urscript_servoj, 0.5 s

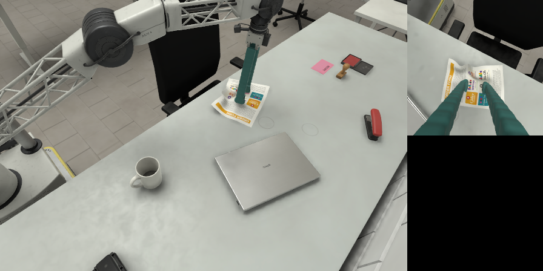R joints -67 57 34 0 90 -134, 503 1036 789, -1 -1 -100, -36 93 0, 60. Torso joints 185. Camera 943 306 1535, -41 45 -79, 70 71 4
servoj([-1.1654, 0.9876, 0.5885, 0.0031, 1.5721, -2.3423])
rq_move(174)
set_torso([0.185])

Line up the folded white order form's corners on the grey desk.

servoj([-1.1650, 0.9816, 0.6162, 0.0045, 1.5466, -2.3424])
